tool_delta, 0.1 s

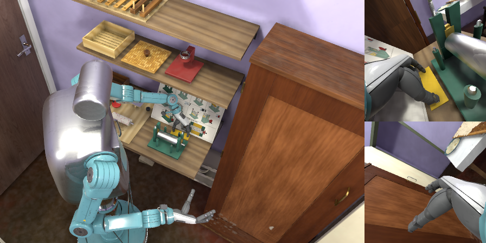R 180 1222 576, 67 -14 73, 73 31 -61, 96, tips 15 -12 123, 21 106 124, 4 106 125. L 110 1516 1158, -9 97 -22, -92 1 39, 51, tips 15 -1 124, 15 -92 125, 6 -44 74. Base. Camera 1534, 6 77 63, 100 -8 0

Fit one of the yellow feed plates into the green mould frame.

R500500500 L499524502499500502501t500500500i500500500m500500500 B500500500
